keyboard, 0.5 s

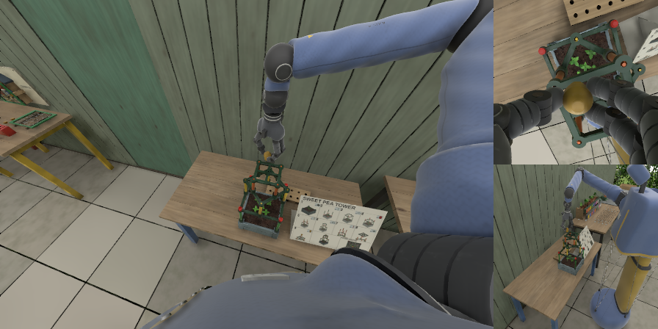R 88 514 502, 0 100 2, 77 1 -64, 20, tips 0 -22 176, 15 20 178, -15 20 178. Base. Camera 1040, 0 76 65, 100 0 0

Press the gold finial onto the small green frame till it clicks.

> d3 f7 s48 x15
